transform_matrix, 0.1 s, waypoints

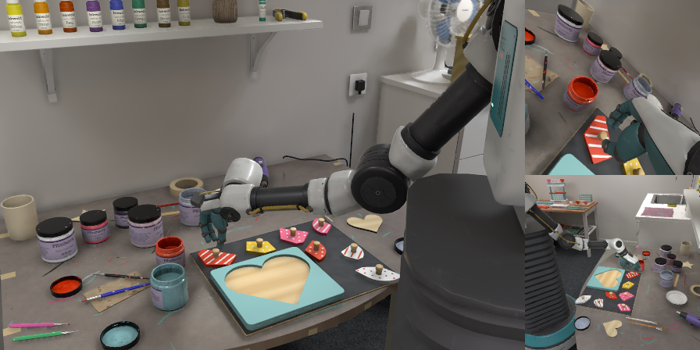R 575 -383 63, 0 0 -100, 79 -61 0, 24, tips 15 27 124, 23 67 125, 7 66 125, -10 40 66, -22 40 59. Base. Camera 179 563 675, 26 -88 -40, -96 -28 -1
matrix: 0.611 0.791 0.001 0.575 0.791 -0.611 -0.001 -0.383 0.000 0.002 -1.000 0.063; gripper: 0.024; thumb: 0.015 0.027 0.124; index: 0.023 0.067 0.125; middle: 0.007 0.066 0.125; ring: -0.010 0.040 0.066; little: -0.022 0.040 0.059
base: 0.000 0.000 0.000

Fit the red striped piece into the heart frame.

matrix: 0.620 0.784 0.002 0.575 0.784 -0.620 -0.001 -0.383 0.000 0.002 -1.000 0.063; gripper: 0.025; index: 0.024 0.066 0.125; ring: -0.010 0.040 0.065; little: -0.022 0.040 0.060
